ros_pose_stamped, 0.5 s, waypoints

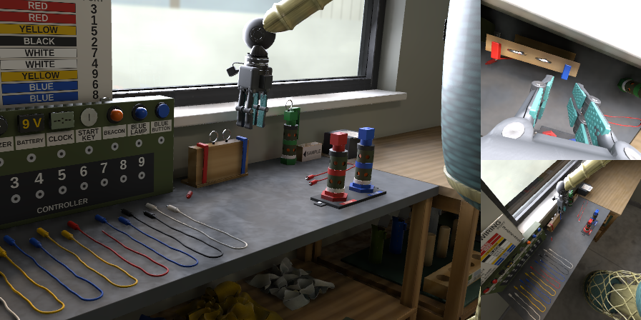R 804 -437 168, 5 0 -100, -14 -99 -1, 38. Base. Camera 5 784 423, 54 -80 -24, -82 -57 5
pose: {position: {x: 0.8035, y: -0.4371, z: 0.1680}, orientation: {x: -0.997, y: 0.070, z: -0.026, w: 0.001}}
gripper: {position: 0.0376}
base: {forward: 0.0000, left: 0.0000, turn_left: 0.000}

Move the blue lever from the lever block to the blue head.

pose: {position: {x: 0.8199, y: -0.4408, z: 0.1510}, orientation: {x: -0.997, y: 0.071, z: -0.026, w: 0.001}}
gripper: {position: 0.0260}
base: {forward: 0.0003, left: 0.0001, turn_left: 0.000}
